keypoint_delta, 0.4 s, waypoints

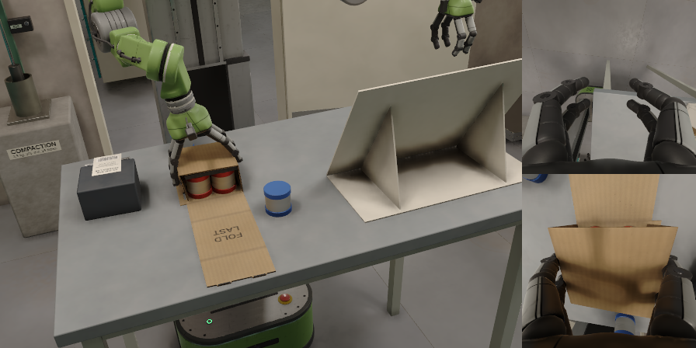R -169 582 1017, 19 98 4, -95 19 -25, 126, tips 19 -74 147, 18 74 146, -18 74 146, -18 -74 146. L 498 496 1443, 0 100 0, 38 0 -92, 57, tips 19 36 146, 18 -36 146, -18 -37 146, -18 37 146. Base. Camera 635, -4 52 86, 100 8 0

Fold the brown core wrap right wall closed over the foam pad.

R509498503476515493490491499t501525506i500477507m500475508r500535507 L501500500497501504501500496t500500500i500500500m500499500r500501500 B500500500
